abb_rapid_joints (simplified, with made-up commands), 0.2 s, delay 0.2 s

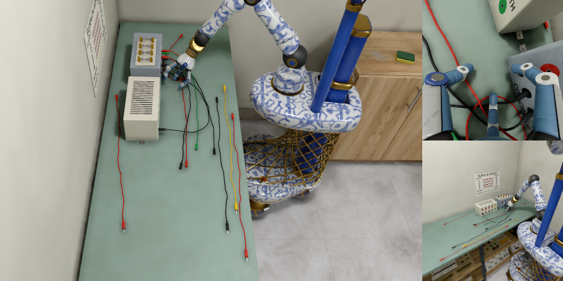R joints 19 38 8 110 -106 -25 136, 604 -3 34, 47 38 -79, 76 -64 14, 75, tips 0 -46 147, 40 23 146, -37 23 146. Torso joints 488. Base. Camera 437 1528 1397, -2 -65 -76, -100 -6 7
MoveAbsJ [19.1,38.4,7.6,110.3,-105.7,-25.3,136.0], v10, fine, tool0;
g_MoveTo 75.1;
Set_thumb [0.0,-46.4,146.7];
Set_index [40.1,23.2,146.3];
Set_middle [-37.3,23.3,146.3];
Set_torso [487.7];
Set_base [0.0,0.0,0.0];

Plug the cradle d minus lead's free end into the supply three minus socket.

MoveAbsJ [18.8,39.0,7.4,110.0,-105.9,-25.3,136.4], v20, fine, tool0;
g_MoveTo 77.8;
Set_thumb [0.0,-46.0,146.4];
Set_index [40.0,23.1,146.3];
Set_middle [-42.5,22.6,146.2];
Set_base [0.1,0.0,0.0];
